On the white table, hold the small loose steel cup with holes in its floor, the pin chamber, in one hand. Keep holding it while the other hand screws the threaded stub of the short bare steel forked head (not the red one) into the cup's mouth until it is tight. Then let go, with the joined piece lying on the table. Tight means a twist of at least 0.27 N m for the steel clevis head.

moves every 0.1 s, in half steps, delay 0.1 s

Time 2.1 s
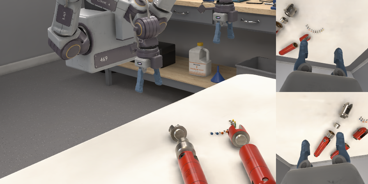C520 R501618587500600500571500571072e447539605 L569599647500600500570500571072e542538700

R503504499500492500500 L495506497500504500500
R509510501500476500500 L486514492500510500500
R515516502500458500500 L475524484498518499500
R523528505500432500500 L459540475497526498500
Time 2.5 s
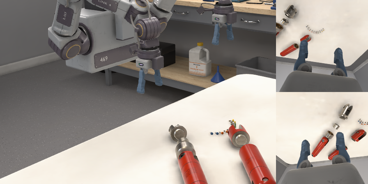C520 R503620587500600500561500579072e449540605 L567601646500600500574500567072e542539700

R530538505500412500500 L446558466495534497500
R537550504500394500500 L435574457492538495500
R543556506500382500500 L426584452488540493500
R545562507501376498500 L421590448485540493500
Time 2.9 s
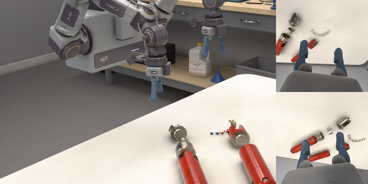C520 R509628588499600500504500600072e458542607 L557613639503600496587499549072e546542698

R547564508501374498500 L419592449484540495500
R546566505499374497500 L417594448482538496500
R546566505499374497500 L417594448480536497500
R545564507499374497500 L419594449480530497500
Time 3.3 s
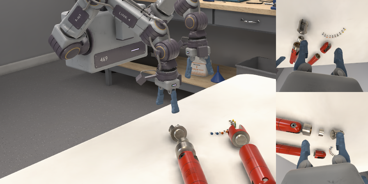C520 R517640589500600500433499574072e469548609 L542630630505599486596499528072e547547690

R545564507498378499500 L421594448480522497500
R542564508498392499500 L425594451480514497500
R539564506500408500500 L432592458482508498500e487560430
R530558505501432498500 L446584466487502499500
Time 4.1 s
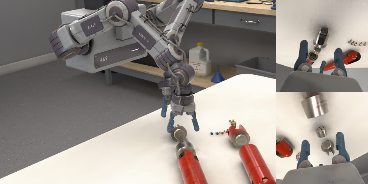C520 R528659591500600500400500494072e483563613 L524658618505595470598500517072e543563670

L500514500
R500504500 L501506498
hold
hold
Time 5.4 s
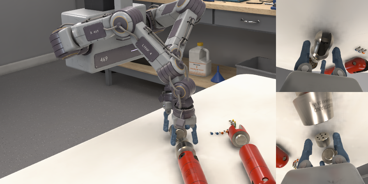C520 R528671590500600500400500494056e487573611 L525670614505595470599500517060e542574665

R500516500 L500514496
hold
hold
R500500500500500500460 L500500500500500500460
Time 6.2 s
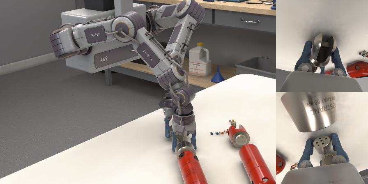C520 R528674590500600500400500494039e487575610 L525672613505595470599500517046e542575664

R500500500500500500490 L500500500500500500490
R500500500500500500490 L500500500500500500490
R500500500500500500490 L500500500500500500490
hold
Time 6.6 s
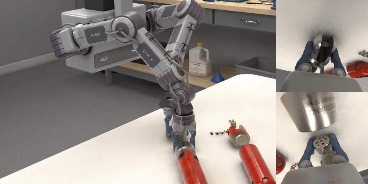C520 R528674590500600500400500494037e487575610 L525672613505595470599500517045e542575664

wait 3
R500498500 L500498500
R500494500e496496495 L500494500
R500482500e493486496 L500482500
R500470500 L500468500
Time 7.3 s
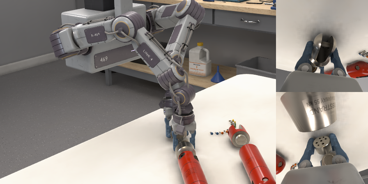C520 R528673590500600500400500494037e487574610 L525672613505595470599500517045e542575664

R499454502500502500500 L503448502498498499500
R499442506500506500500 L507430504498494499500
R495434516502518501500 L511416512500484500500
R489430526503530502500 L516408520500472500500
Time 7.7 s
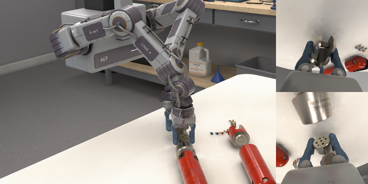C520 R528665591501600500400501497037e484566611 L525663614506595470598500519045e542567668

R484428537509544501500 L521406530500456500500e509442541
R480426544515554498500 L527406536500440500500e507446542
R478426550528560494500 L529406540500424500500e497448538
R479428553538562488500 L531406541502410501500e488448535
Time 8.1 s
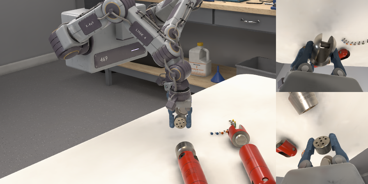C520 R525654596502600504402501519037e479558612 L528649618512595472591500541045e543559673

R482432555548562480500 L530406542504400505500
R485440554553562472500 L531408545508394510500
R486452553554562463500 L527416543512392522500
R488464549553562457500 L522426540513392536500
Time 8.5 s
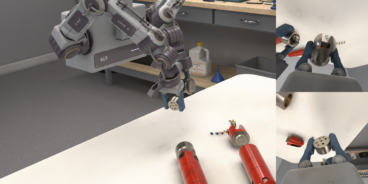C520 R521641607522593528419501559037e459550598 L534631627523597487547501588045e542549681

R492476540551556452500e391540418 L515442533509392553500
R498484529547548447500e402562420 L508458524500392564500
R501490517544534445500 L503476511489394571500
R504490509542522444500 L499486502478394573500
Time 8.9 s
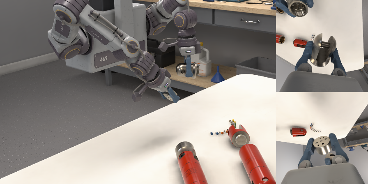C520 R520637613553575540440500580037e445555588 L536622632499600498491502600045e549551687

R504492505539512445500 L496490495464396572500
R505492503538506443500 L499490490454398566500
R507492504535504444500 L495490485444406559500
R510492506531502446500 L494490480437414552500
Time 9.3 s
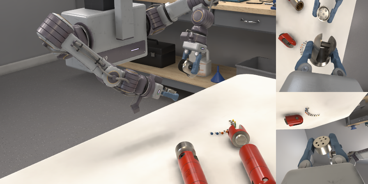C520 R521635615579537549448499585037e434576576 L536620631467586462427502568045e571570711

R514494511526502455500 L487488475430430544500
R520496517521502463500 L482484472429446538500
R524496522514500474500 L478482472429464531500e509594550
R525496525511500483500 L478484475435476525500
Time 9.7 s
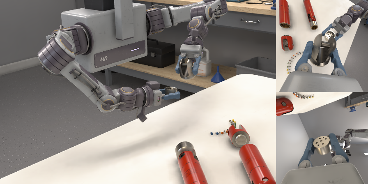C520 R524634618585507552448499586037e437590574 L533619626472552420406501534045e575586725

R525498525506500490500 L480488476443486519500
R525500525 L480490476455492515500
R524500522 L482494477469496509500
R520500517 L484496480480498506500
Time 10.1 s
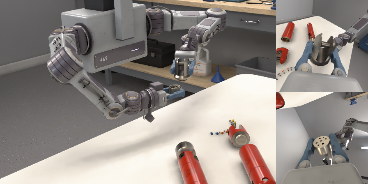C520 R528634622586500552448499586037e443594575 L528617622475521406403500526045e575599725

R513500513 L489498488
R507500507 L493498493
hold
hold
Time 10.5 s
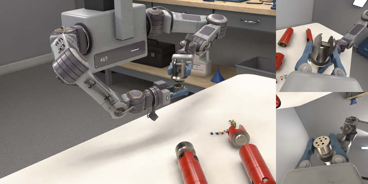C520 R531634625586500552448499586037e445595576 L527617619475514404403500525045e575601722

hold
L500500500
L500504500
L499510497
L499514497
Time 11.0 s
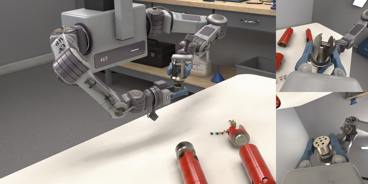C520 R531634624586500552448499586037e445594576 L526618619475514404403500525045e575602722

L499514497
L500512500
L500510500
L502506501
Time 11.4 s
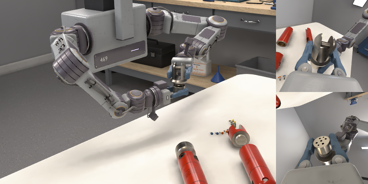C520 R531634624586500552448499586037e445594576 L526621619475514404403500525045e574604722

L501504498
hold
L500500500
hold
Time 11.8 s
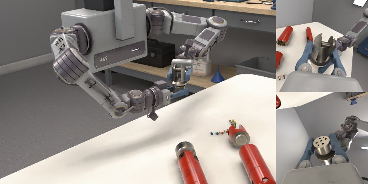C520 R531634624586500552448499586037e445594575 L526622619475514404403500525045e574604722

hold
L500500500500500500513
hold
hold
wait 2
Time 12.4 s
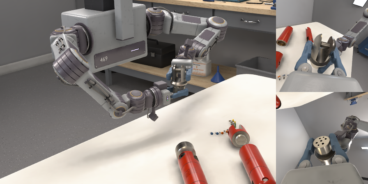C520 R531634624586500552448499586037e445595576 L526622619475514404403500525053e574604722

hold
hold
L501500498503500499500
L500500500511502497500
L498502499529502492500
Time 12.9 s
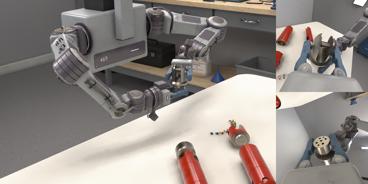C520 R531634624586500552448499586037e445595576 L526622619475517405403500525058e574603722

L498504499551502487500
L500504500571502481500e499378431
L506504501586500476500
L510504506595496472500
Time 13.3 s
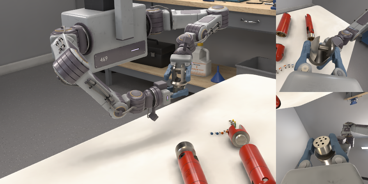C520 R531634624586500552448499586037e445595576 L525623619475552418404499528058e575585711

L511502509599496470500
L510500511602496469500
L506498513601496471500
L501498513591486479500e372416384
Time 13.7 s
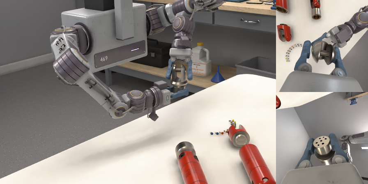C520 R531634625586500552448499586037e445595576 L527623620488589456404500526058e566567696

L498498511578472485500e366432404
L497498508554444493500e391452436
L500498504532418499500e433478460
L502498501514402500500e468492483
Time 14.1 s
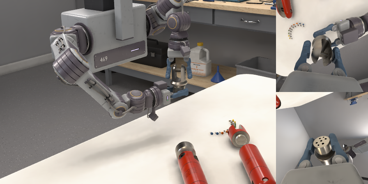C520 R531634624586500552448499586037e445595576 L527623622499600496400499503058e544554678

L502500501504400500500
L501500498503418499500
L500502500500442500460
L500500500500470500460
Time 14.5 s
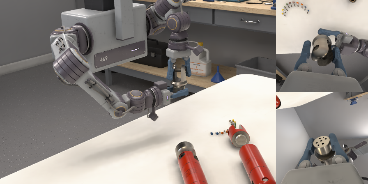C520 R531634624586500552448499586037e445595576 L527623622500600500415500447058e541554676

L500500500500488500460
hold
L501500498500500500460
L501500498500500500490
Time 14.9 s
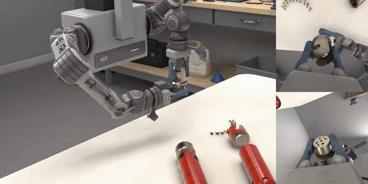C520 R531634624586500552448499586037e445595576 L527623622500600500418500442048e541554676

L500500500500500500490
L500500500500500500490
hold
hold
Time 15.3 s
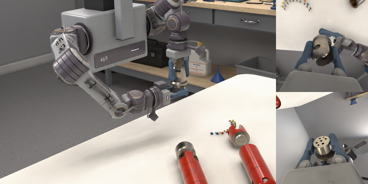C520 R531634624586500552448499586037e445595576 L527623622500600500418500442047e541554676

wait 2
L501500498500526500500
L501500498500556500500
L500500500500590500500
L500500500500612500500
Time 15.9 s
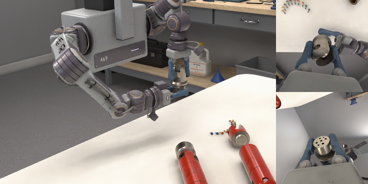C520 R531634624586500552448499586037e445595576 L527623622500600500408500460047e540553676

L500500500498624499500
L501500498498628499500
L501500498498630499500
L501500498498630499500
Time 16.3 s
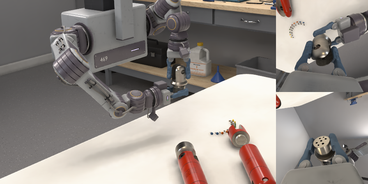C520 R531634624586500552448500586037e445595576 L527623622500600500406500534047e537550678

L501500498498630499500
L503500499498630499500
L503500499498630499500
L503500499498630499500
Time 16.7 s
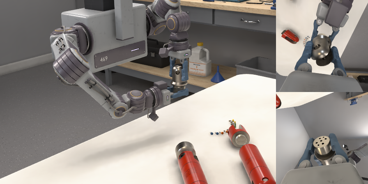C520 R531634624586500552448500586037e445594576 L527623622499600501459499591047e534546679

L501500498498630499500
L501500498497630498500
L501500498496630500500
L501500498497630501500
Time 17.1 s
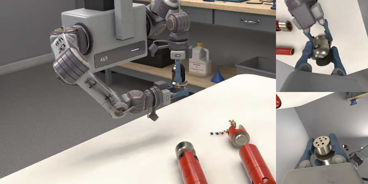C520 R531634624586500552448500586037e445594576 L527623623500600501537499593047e529543680

L501500498497630501500
L499500497497630501500
L499500497497630501500
L499500497497630501500
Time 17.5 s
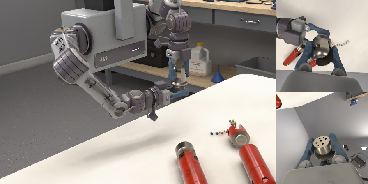C520 R531634624586501552448500586037e445594576 L527623623500600501588500548047e526542681

L499500497497630501500
L499500497497630501500
L501500498500632500500e488498500
L501500498500632500500
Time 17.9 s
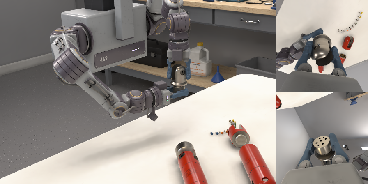C520 R530634624586500552448499586037e445595575 L527623622500600500592500461047e520540681

L501500498500630500500e500500500
L500500500500630500500e502500501
L498500499500630500500e504500500
L500500500500630500500e504500500
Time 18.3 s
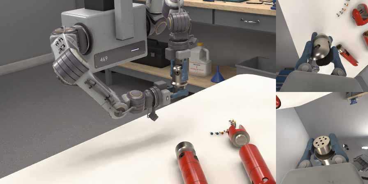C520 R531634624586500552448499586037e445595576 L528623622500600500535500406047e520540681

L501500498500630500500e501500498
L501500498500628500500e498500499
L501500498500620500500e496500500
L500500500500606500500e496500500
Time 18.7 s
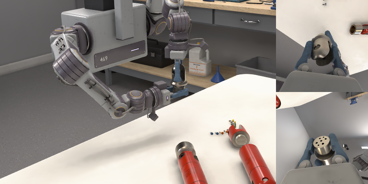C520 R531634624586499552448499586037e445595576 L528623622500600500458500409047e520540681

L500500500500582500500
L500500500501560498500e497500501
L500500500499538497500
L501500498501522498510
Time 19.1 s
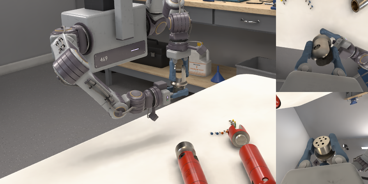C520 R531634624586499552448499586037e445595576 L527623622500600500420500439047e520540681

L501500498500510500509
hold
hold
hold
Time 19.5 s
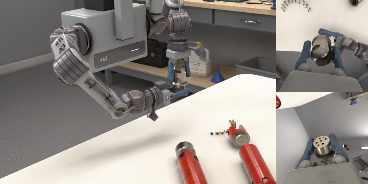C520 R531634624586500552448499586037e445595576 L527623622500600500416500445057e519540680

hold
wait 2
L500500500500474500500
L500500500500444500500
L500500500500410500500
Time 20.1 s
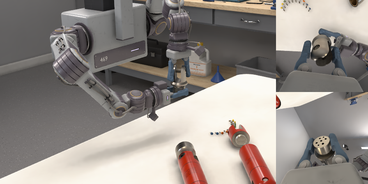C520 R531634624586500552448499586037e445595576 L527623622500600500421500438056e520540681

L500500500500388500500
L500500500500374500500
L501500498500368500500
L501500498500366500500e533512497
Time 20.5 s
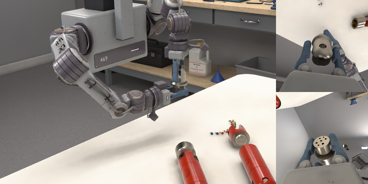C520 R531634624586500552448499586037e445595576 L527623622500600500478500402056e524541681

L501500498500366500500
L500498500500368500500
L500498500500368500500
L500500500502368501500
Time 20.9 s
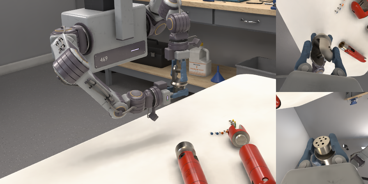C520 R531634624586500552448499586037e445595576 L527623622500600500548500412056e529543680

L500500500502366501500
L501500498500366500500
L501500498500368500500e529522492
L500500500500368500500
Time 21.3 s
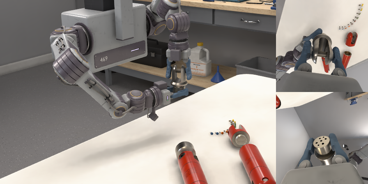C520 R531634624586500552448499586037e445595576 L527623622500600500597500475056e533545679

L502500501500368500500
L503500499500366500500
L500500500500368500500
L500500500500368500500
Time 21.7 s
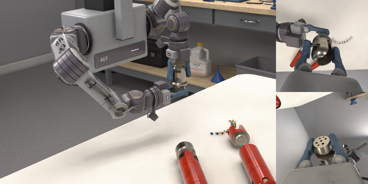C520 R531634624586500552448499586037e445595576 L528623622500600500578500562056e538550678

L500500500500368500500
L501500498499366502500
L500500500499366502500e507508497
L500500500500366500500
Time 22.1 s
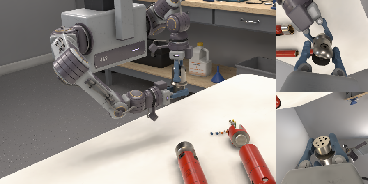C520 R531634624586500552448499586037e445595576 L527623622500600500518500598056e540553676

L500500500500368500500e498498499
L500500500500368500500e497496501
L501500498500368500500
L500500500500368500500e499498502
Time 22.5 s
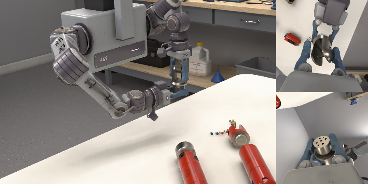C520 R531634624586500552448499586037e445595576 L527623622500600500433500574056e540553676

L500500500499366502500e499496502
L500500500500366500500
L501500498500368500500
L501500498500382500500e504506498
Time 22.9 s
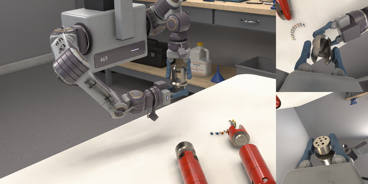C520 R531634624586500552448499586037e445595576 L527623622500600500400500501056e541554676

L501500498500400500500
L500500500500430500500
L500500500500456500500
hold
